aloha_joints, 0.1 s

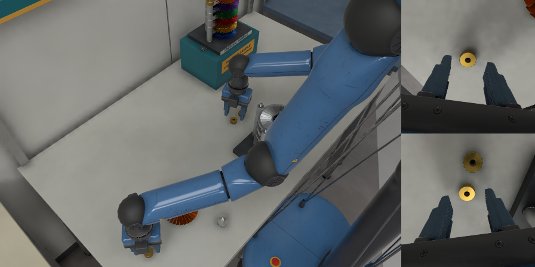R joints -32 19 59 0 -77 -78, 463 24 47, 0 1 -100, -94 -34 0, 49. L joints 56 15 64 0 -79 84, 324 573 46, 0 0 -100, -65 -76 0, 49. Torso joints 845. Base. Camera -33 725 1004, 43 -45 -78, -73 -68 -1
[0.973, 0.259, 1.116, 0.002, -1.375, 1.466, 0.52, -0.557, 0.323, 1.025, 0.004, -1.345, -1.362, 0.53, 0.845, 0.000, 0.000, 0.000]

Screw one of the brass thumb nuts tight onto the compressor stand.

[0.975, 0.287, 1.000, 0.002, -1.286, 1.463, 0.52, -0.558, 0.362, 0.887, 0.002, -1.246, -1.361, 0.53, 0.845, 0.000, 0.000, 0.000]
